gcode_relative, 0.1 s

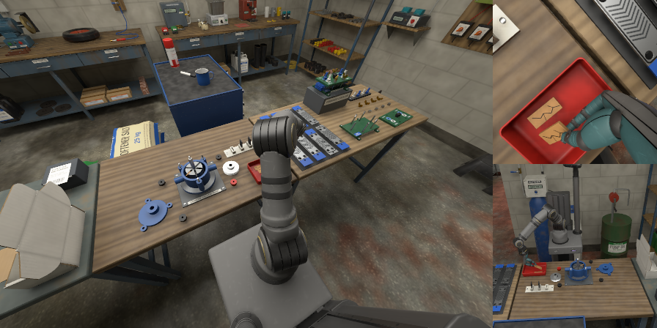R 394 -187 55, 1 81 -59, -1 -59 -81, 0, tips 13 32 105, 14 46 106, 6 37 57. Base. Camera 8 124 660, 56 -28 -78, -45 -89 0

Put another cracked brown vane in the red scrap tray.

G91 G1 X0.0 Y0.2 Z-2.3
M100 (thumb) -0.5 -2.8 1.0
M100 (index) -0.4 2.3 0.9
